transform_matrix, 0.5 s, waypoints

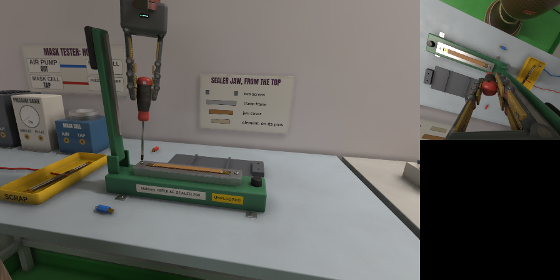R 502 -182 253, 2 7 -100, -20 98 7, 31. Base. Camera -34 -313 296, 96 -4 -29, -4 -100 3
matrix: -0.979 -0.203 0.024 0.502 -0.201 0.977 0.072 -0.182 -0.038 0.066 -0.997 0.253; gripper: 0.031
base: 0.000 0.000 0.000

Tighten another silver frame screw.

matrix: -0.137 -0.990 0.023 0.504 -0.988 0.139 0.072 -0.179 -0.075 -0.013 -0.997 0.254; gripper: 0.000
